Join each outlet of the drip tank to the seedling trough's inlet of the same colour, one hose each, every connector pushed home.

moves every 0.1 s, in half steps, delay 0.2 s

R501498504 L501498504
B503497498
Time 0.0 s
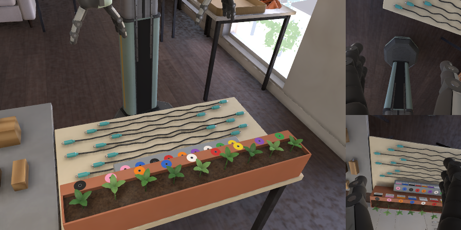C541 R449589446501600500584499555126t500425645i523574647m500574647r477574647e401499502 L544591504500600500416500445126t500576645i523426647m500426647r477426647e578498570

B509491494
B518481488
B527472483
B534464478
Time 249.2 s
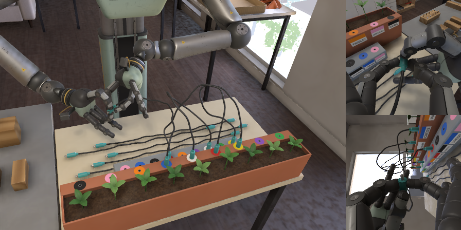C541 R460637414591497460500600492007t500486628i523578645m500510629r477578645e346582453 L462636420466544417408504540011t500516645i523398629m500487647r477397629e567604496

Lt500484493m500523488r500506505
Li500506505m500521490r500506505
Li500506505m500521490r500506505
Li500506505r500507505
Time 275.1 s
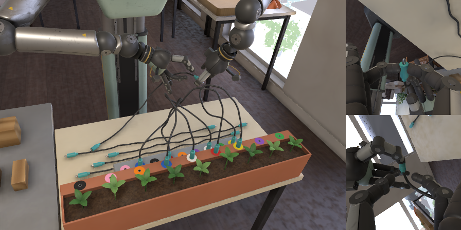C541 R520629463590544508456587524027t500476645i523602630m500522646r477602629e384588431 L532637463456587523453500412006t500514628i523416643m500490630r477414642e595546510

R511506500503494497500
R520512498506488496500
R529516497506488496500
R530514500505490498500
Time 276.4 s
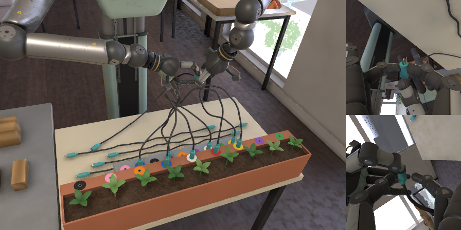C541 R528633463590541517456587524025t500477645i523602630m500521646r477603629e391591431 L532637463456587523453500412006t500514628i523416643m500490630r477414642e595546510

Rt500505500m500495500
hold
Rt500505500m500495500
Rt500499500m500495500
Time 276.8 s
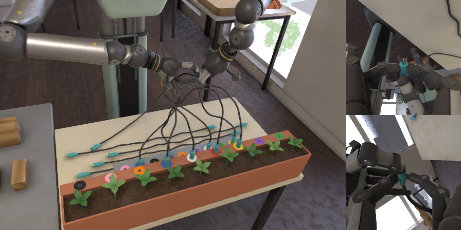C541 R528633463590541517456587524014t500483645i523602630m500515646r477603629e391591431 L532637463456587523453500412006t500514628i523416643m500490630r477414642e595546510

Rm500498500
Rt500507498i500499500m500491497r500498502
Rt500514495i500496503m500483492r500495504
R500498500t500518493i500493505m500476488r500494505
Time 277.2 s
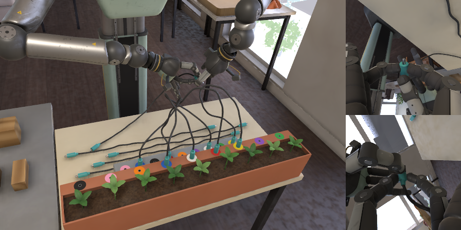C541 R528633463590541517456587524012t500483645i523602630m500512647r477603629e391591431 L532637463456587523453500412006t500514628i523416643m500490630r477414642e595546510

Rt500517493i500494505m500477488r500494505
Ri500496503r500494505
Ri500497502r500494505
Rr500493505
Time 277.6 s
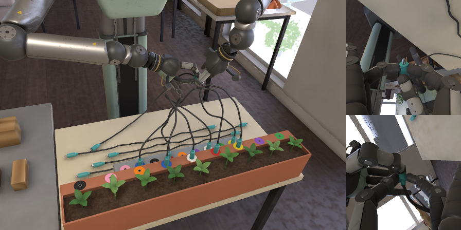C541 R528633463590541517456587524008t500485645i523593637m500511646r477597633e391591431 L532637463456587523453500412006t500514628i523416643m500490630r477414642e595546510

Ri500497502r500493504
Ri500497502r500494504
Rt500523488m500466479r500495503 Lt500491495i500497499m500515491r500499499
Rt500529483m500459471r500494503 Lt500499500i500499500m500501500r500499500
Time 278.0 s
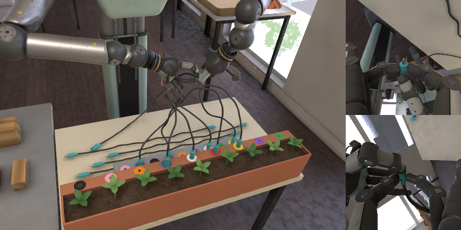C541 R528633463590541517456587524008t500486645i523589640m500511646r477588640e391591431 L532637463456587523453500412006t500514628i523416643m500490630r477414642e595546510

Rm500459470r500496502 Lt500501500m500501500
R497498501t500529483r500496502 Li500502501m500500499r500499499
Rr500496502 Lt500500499i500501500m500500499
Lt500500499i500499500m500499499
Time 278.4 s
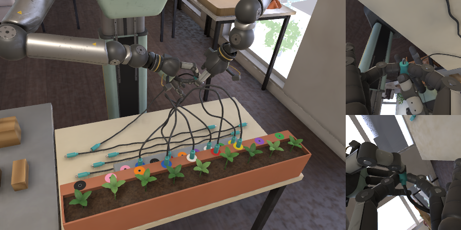C541 R528633463590541517456587524007t500487644i523587641m500511646r477583643e391591431 L532636463456587523453500412009t500516629i523415643m500488631r477414642e595546510

Lt500504499i500495497m500494499r500496497
Lt500508500i500489493m500490500r500490493
Rr500498501 Lt500509500i500489492m500492500r500487491
Lt500505500i500491493m500496501r500488491
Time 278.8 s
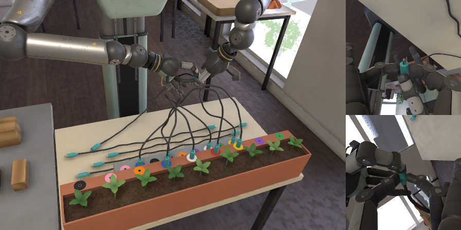C541 R528633463590541517456587524006t500487644i523587641m500511646r477580644e391591431 L532637463456587523453500412015t500518629i523414642m500486630r477413641e595546510

Lt500500499i500492494r500492494
Lt500498500i500492494
Lr500497497
Lr500498498
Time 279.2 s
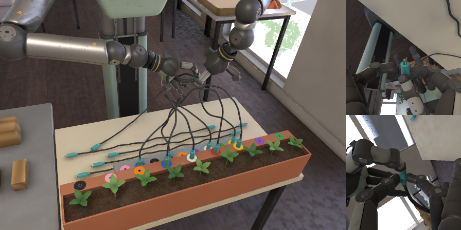C541 R528633463590541517456587524006t500487644i523587641m500511646r477578645e391591431 L532637463456587523453500412026t500524628i523402633m500480631r477400631e595546510

Li500498498
L499498502t500499500
L504496499
L513490494
L526486492
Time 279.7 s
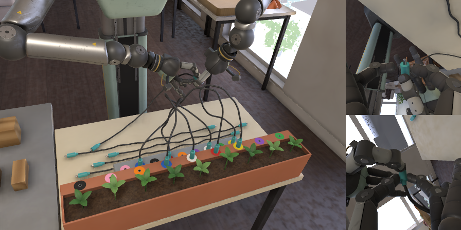C541 R528633463590541517456587524006t500487644i523587641m500511646r477578645e391591431 L532636463456587523453500412025t500522629i523399631m500480631r477398629e595546510

R495496502 L542480496
R489494502502502501500e492490497 L561476502
R480488497506506502500 L574470511
R469484487511514506500 L579470515500494500500
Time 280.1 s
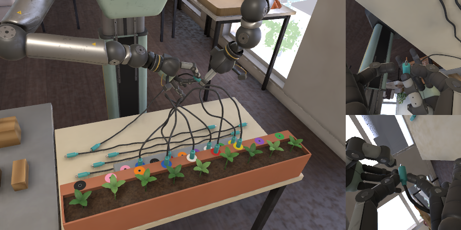C541 R527633463590541517456587524006t500487644i523587641m500511646r477578645e390590430 L540633462456587523453500412024t500522629i523399631m500480631r477398629e596543513

R456478474518524510500 L575472516501486498500
R449476465525532513500 L562478511501476498500
R445474457528536516500 L547482504501464498500
R444474455530536517500 L536486500500454500500e519506555
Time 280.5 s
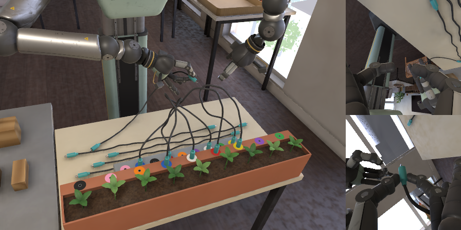C541 R521630460589544511455582535006t500487644i523587641m500511646r477578645e384587431 L555628465455587521457500409024t500522629i523399631m500480631r477398629e599541520

R442472454530538517500 L530486500500450500500
R444472455530538517500 L528486499500450500500
R444472453530538517500 L528488499501450498500
R441476450530538517500e479442499 L529488497500450500500
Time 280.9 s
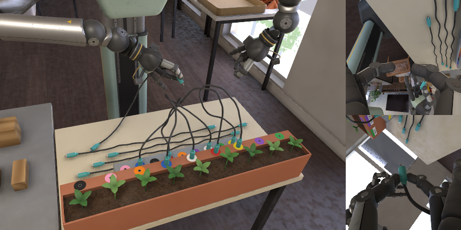C541 R509625450584554498460565564006t500487644i523587641m500511646r477578645e375579432 L564625464451587506488500401024t500522629i523399631m500480631r477398629e603543533

R439478445530538517500 L529488497500448500500
R435482439528534516500 L528486499498448499500
R431488431526532516500 L526486499498450499500
R429490426526532516500 L526488499500450500500
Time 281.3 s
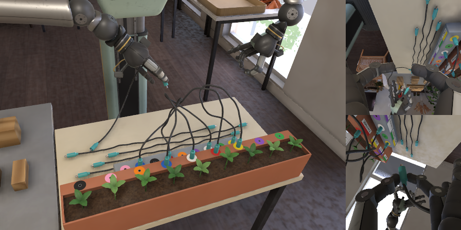C541 R495619436574567488477541588006t500487644i523587641m500511646r477578645e367565433 L572622463453587485532500405024t500522629i523399631m500480631r477398629e606548551

R425492423526532516500 L527488497501450498500
R427494423524532515500 L527488497501452498500
R427494423524532515500e487474506 L526486499500450500500
R430492422524532515500e495474502 L526486499500450500500
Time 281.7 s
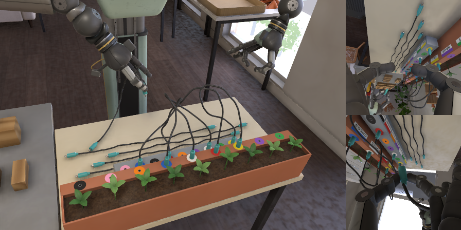C541 R482618422564576486493523597006t500487644i523587641m500511646r477578645e361561436 L577620462461587470561500421024t500522629i523399631m500480631r477398629e605551559

R435492424523528514500e504482495 L524488498498454499500
R452494419519524511500e517486487 L520490498498462499500
R476498413514518509500 L513492498500472500500
R503502408508510507500 L507496498500484500500
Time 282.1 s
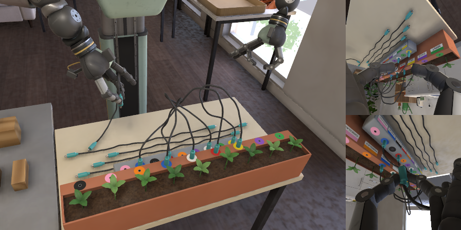C541 R467617405552584488514506599006t500487644i523587641m500511646r477578645e359556437 L584618462474587458585500448024t500522629i523399631m500480631r477398629e605552566

R525502405503504503500
R536500403
R538500403 L499498504
R540506417
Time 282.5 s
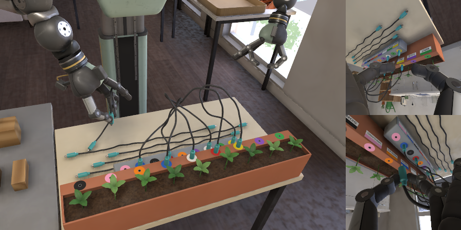C541 R466617384547588490523499597006t500487644i523587641m500511646r477578645e370554431 L586617461481587455592500460024t500522629i523399631m500480631r477398629e604552568

R546514436
R549528464
R553546495
R539558516e527526497
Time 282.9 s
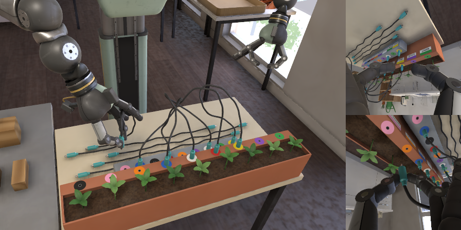C541 R476619366547588490523499597006t500487644i523587641m500511646r477578645e388554424 L586617461480587455592500460024t500522629i523399631m500480631r477398629e604552568

R524564523e512530496
R509554518e505530498
R498540512e500522500
R495522507
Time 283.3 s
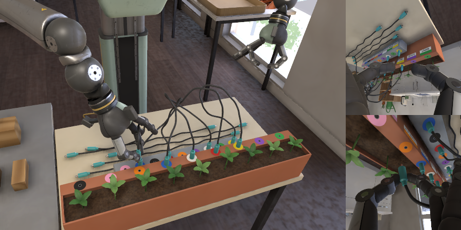C541 R485631367547588489523500597006t500487644i523587641m500511646r477578645e395559423 L586617461480587454592500460024t500522629i523399631m500480631r477398629e604553568

hold
hold
hold
hold
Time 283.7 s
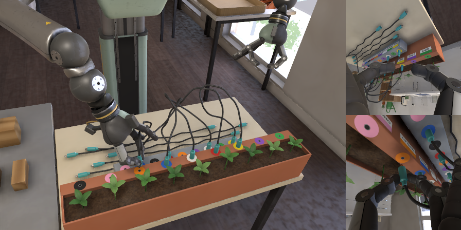C541 R485637368547588489523500597006t500487644i523587641m500511646r477578645e394562423 L586617461480587455592500460024t500522629i523399631m500480631r477398629e604553568

hold
R497502501
R497506501
hold
hold
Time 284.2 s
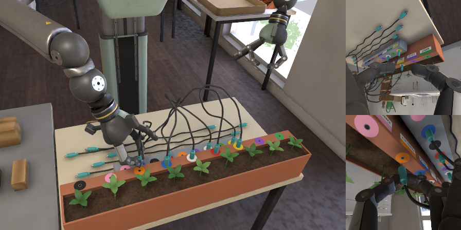C541 R485637368547588489523500597006t500487644i523587641m500511646r477578645e394562423 L586617461480587455592500460024t500522629i523399631m500480631r477398629e604553568

hold
hold
hold
hold
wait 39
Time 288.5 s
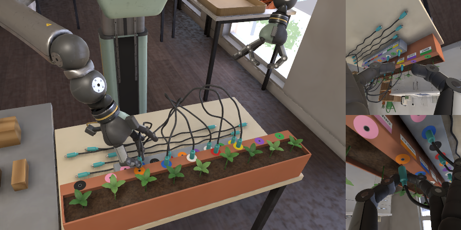C541 R485638368547588489523500597006t500487644i523587641m500511646r477578645e394562423 L586617461480587455592500460024t500522629i523399631m500480631r477398629e604553568

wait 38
R497500501503500499500
R497504501508500494500
R496508501514500490500
R494510500517500487500
R496510501512500489500
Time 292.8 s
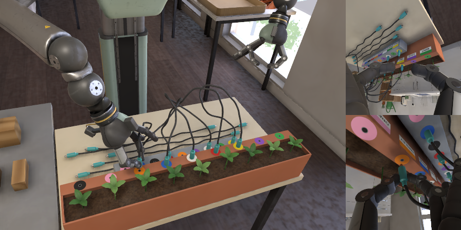C541 R485639368549587493523495597006t500487644i523587641m500511646r477578645e395563423 L586617461480587455592500460024t500522629i523399631m500480631r477398629e604553568

R497508503
R499506504
R497506503
R497510503
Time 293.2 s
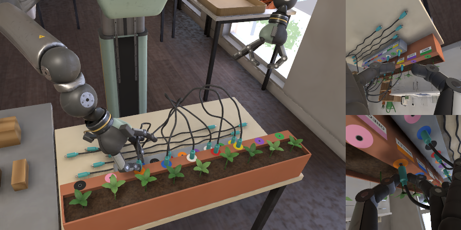C541 R484641368554584499522487597006t500487644i523587641m500511646r477578645e395565423 L586617461480587455592500460024t500522629i523399631m500480631r477398629e604553568

R497512503
hold
hold
hold
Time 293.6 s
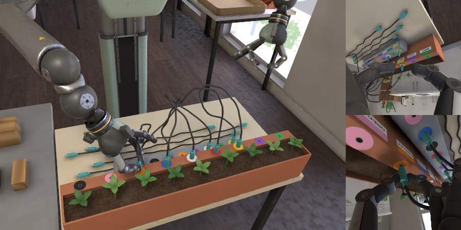C541 R484642368554584499522487597006t500488643i523587641m500511646r477578645e395566423 L586617461480587454592500460024t500522629i523399631m500480631r477398629e604553568

R497512503
R499516502
R497520503
R497520503
R497522503
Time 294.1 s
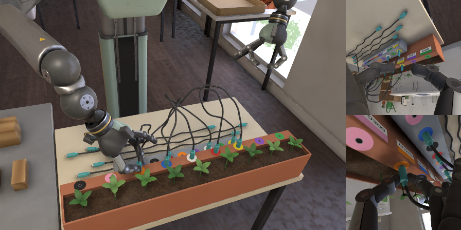C541 R485642368554584499522487597006t500488643i523587641m500512646r477578645e396566423 L586617461480587454592500460024t500522629i523399631m500480631r477398629e604553568

R497518503
R494518504
R496520505
R496522505
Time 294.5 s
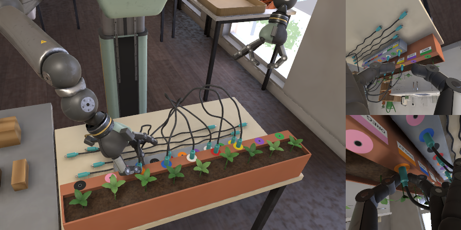C541 R485644368554584498522487597006t500488643i523587641m500512646r477578645e396567423 L586617461480587454592500460024t500522629i523399631m500480631r477398629e604553568

hold
hold
R497508501t500524487i500501499m500460473r500501499
R494512504t500513494i500506495m500475486r500510494
R496508505t500498500i500512491m500497497r500518489
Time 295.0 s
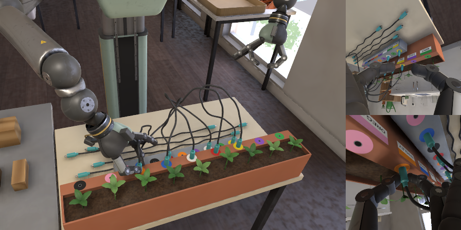C541 R485644368555584498522488597006t500488643i523587641m500512646r477578645e396567423 L586617461480587454592500460024t500522629i523399631m500480631r477398629e604553568

R496502505t500491502i500514489m500506500r500518489
R496498505t500490502i500511491m500507501r500514491
R495492502t500491502i500506495m500507501r500509493
R493486502t500495501m500504501r500506495
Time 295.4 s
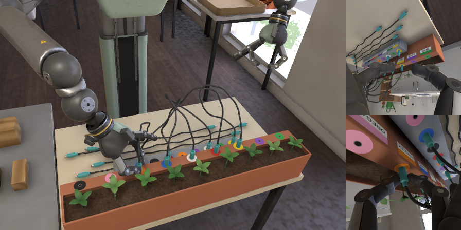C541 R485644368554584499522487597011t500486643i523596634m500514645r477592637e396567423 L586617461480587455592500460024t500522629i523399631m500480631r477398629e604553568

R490486503t500499500m500501500
R486480504t500501500r500504496
R480470502m500499500
R471458503
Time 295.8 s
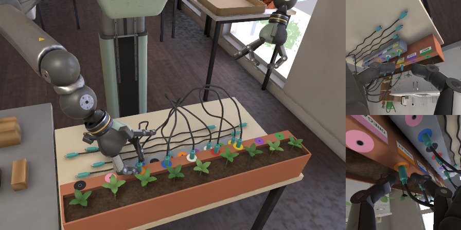C541 R484642368554584499522487597024t500478645i523603629m500520647r477599632e395566423 L586617461480587455592500460024t500522629i523399631m500480631r477398629e604553568

R463448502
R458438504
R456434504
R454432503
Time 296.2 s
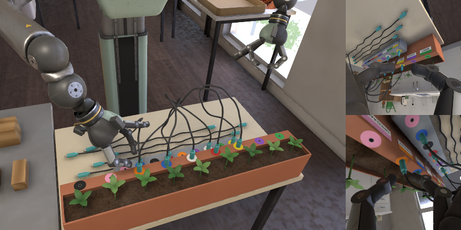C541 R478633368554584499523487597022t500479645i523603629m500519647r477600632e389562424 L586617461480587455592500460024t500522629i523399631m500480631r477398629e604553568

R458440504
R469454504
R480470502
R491484501
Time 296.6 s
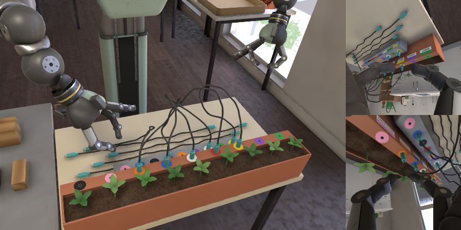C541 R468618369554584499522487597022t500479645i523603629m500519647r477600632e380555426 L586617461480587455592500460024t500522629i523399631m500480631r477398629e604553568

hold
hold
hold
hold
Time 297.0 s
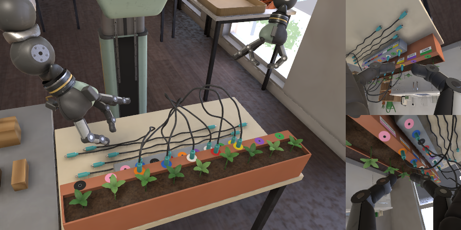C541 R467616368554584499522487597022t500479645i523603629m500519647r477600632e380554427 L586617461480587455592500460024t500522629i523399631m500480631r477398629e604553568

hold
R491498514
R484496526
R475494546
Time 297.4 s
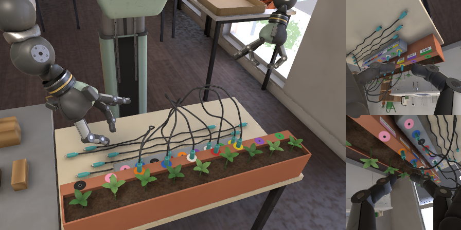C541 R467616369554584499522487597022t500479645i523603629m500519647r477600632e380554427 L586617461480587455592500460024t500522629i523399631m500480631r477398629e604553568

R465492564
R458490578e428500536
R456490582
R455490586500500500500
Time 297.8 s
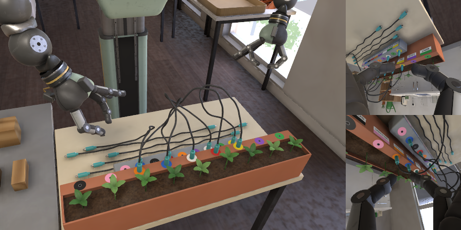C541 R462615378554584499522487597022t500479645i523603629m500519647r477600632e370555431 L586617461480587455592500460024t500522629i523399631m500480631r477398629e604553568

R455492586
R458492578
R462492571
R473492552
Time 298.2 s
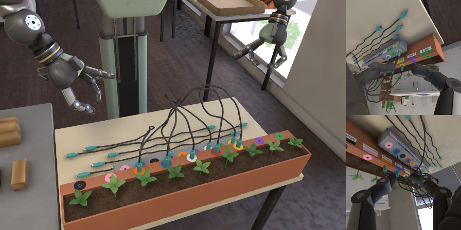C541 R452613396554584498523488597022t500479645i523603629m500519647r477600632e354556441 L586617461480587455592500460024t500522629i523399631m500480631r477398629e604553568

R482496534
R492498516
hold
hold
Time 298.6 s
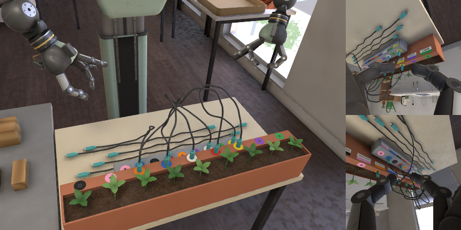C541 R446612408554584498523487597022t500479645i523603629m500519647r477600632e345556449 L586617461480587455592500460024t500522629i523399631m500480631r477398629e604553568

hold
hold
Lt500506507m500494506
Lt500521516m500478515
Lt500542517m500459516
